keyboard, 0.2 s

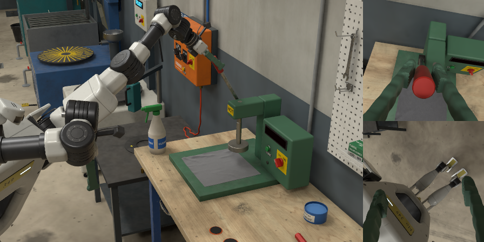R -280 682 1192, -14 85 51, 39 52 -76, 124. L 152 656 2012, 67 70 26, 35 1 -94, 27. Camera 2064, -1 42 91, 100 1 0

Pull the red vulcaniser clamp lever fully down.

L> a17 f13 s7 x8
